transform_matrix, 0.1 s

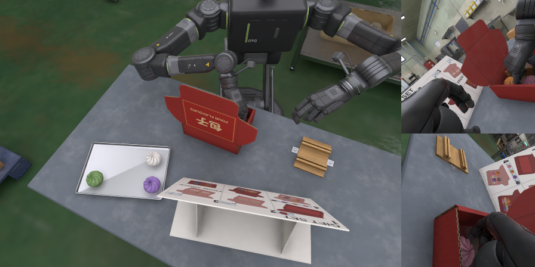R 466 -124 32, 10 -17 -98, 86 52 0, 29, tips 14 15 125, 15 74 125, 6 45 62, -10 42 56, -22 42 50. L 546 78 162, 19 -37 -91, -40 82 -42, 31, tips 15 -24 124, 23 -69 125, 6 -70 125, -10 -40 66, -22 -39 59. Base. Camera 1025 -185 857, -52 -6 -85, -4 100 -5
right matrix: -0.508 0.855 0.098 0.466 0.839 0.518 -0.165 -0.124 -0.192 -0.002 -0.981 0.032; gripper: 0.029; thumb: 0.014 0.015 0.125; index: 0.015 0.074 0.125; middle: 0.006 0.045 0.062; ring: -0.010 0.042 0.056; little: -0.022 0.042 0.050
left matrix: -0.897 -0.400 0.187 0.546 -0.442 0.815 -0.375 0.078 -0.003 -0.419 -0.908 0.162; gripper: 0.031; thumb: 0.015 -0.024 0.124; index: 0.023 -0.069 0.125; middle: 0.006 -0.070 0.125; ring: -0.010 -0.040 0.066; little: -0.022 -0.039 0.059
base: 0.000 0.000 0.000

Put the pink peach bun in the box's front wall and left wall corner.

right matrix: -0.509 0.855 0.098 0.464 0.839 0.518 -0.165 -0.125 -0.192 -0.002 -0.981 0.040; gripper: 0.028; ring: -0.010 0.043 0.056
left matrix: -0.897 -0.400 0.187 0.546 -0.442 0.815 -0.374 0.078 -0.003 -0.418 -0.908 0.162; index: 0.023 -0.070 0.126; little: -0.021 -0.039 0.059
